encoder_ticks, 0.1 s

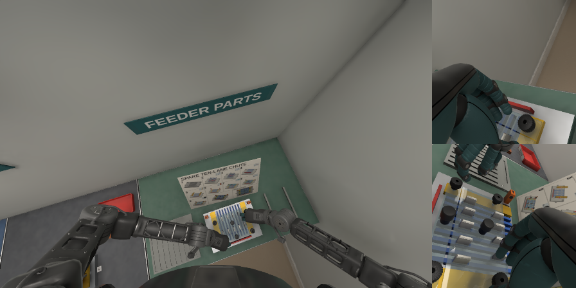R joints -21 53 -46 107 61 -27 -65, 145 -179 96, 0 0 -100, 9 100 0, 35, tips 15 22 124, 24 72 126, 6 71 125, -10 41 66. L joints 24 29 -110 102 26 -32 -18, 37 -17 96, 0 1 -100, 38 92 1, 35, tips 15 -22 124, 24 -71 125, 7 -72 125, -10 -40 66. Torso joints 734. Base. Head 0 69. Camera 216 0 992, 36 0 -93, 0 -100 0
1806,2652,1522,3268,2737,1737,1312,35,15,22,124,24,72,126,6,71,125,-10,41,66,2321,2382,795,3214,2340,1680,1848,35,15,-22,124,24,-71,125,7,-72,125,-10,-40,66,734,0,0,2048,2048,2831

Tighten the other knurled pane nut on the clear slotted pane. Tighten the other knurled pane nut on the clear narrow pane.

1879,2664,1464,3257,2821,1635,1138,35,15,22,124,24,72,125,6,71,125,-10,41,66,2171,2437,939,3229,2158,1686,2002,35,15,-22,124,24,-71,125,7,-72,125,-10,-40,66,733,0,0,2048,2049,2829
